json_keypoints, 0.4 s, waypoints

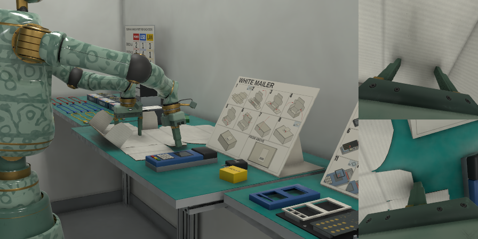R 571 -203 22, 13 -16 -98, -3 -99 15, 0. L 473 67 15, 0 1 -100, -100 6 0, 86. Base. Camera -181 -1698 450, 44 88 -20, 89 -45 0
{"right": {"points": [554.9, -184.7, 139.1, 570.9, -193.6, 20.1, 570.2, -213.3, 23.1]}, "left": {"points": [473.3, 65.9, 134.8, 420.4, 70.3, 14.8, 526.5, 63.9, 14.9]}, "base": [0.0, 0.0, 0.000]}

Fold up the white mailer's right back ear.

{"right": {"points": [537.7, -192.7, 153.4, 569.7, -186.5, 37.5, 567.5, -206.5, 37.6]}, "left": {"points": [472.9, 65.7, 123.6, 419.6, 70.9, 3.7, 525.9, 63.7, 3.5]}, "base": [0.1, 0.0, 0.000]}
